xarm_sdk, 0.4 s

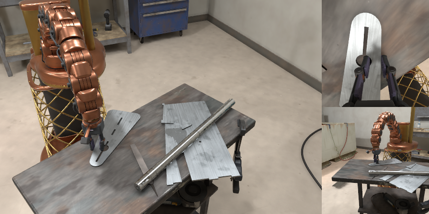R 670 34 808, -1 0 -100, -46 -89 0, 26. Camera 1507 -58 1612, -73 32 -60, 40 92 0
arm.set_servo_cartesian([670.4, 34.1, 807.9, 179.9, 0.6, -27.3])
arm.set_gripper_position(226)

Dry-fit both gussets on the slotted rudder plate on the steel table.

arm.set_servo_cartesian([714.3, -13.4, 807.9, 179.9, 0.1, -22.2])
arm.set_gripper_position(120)
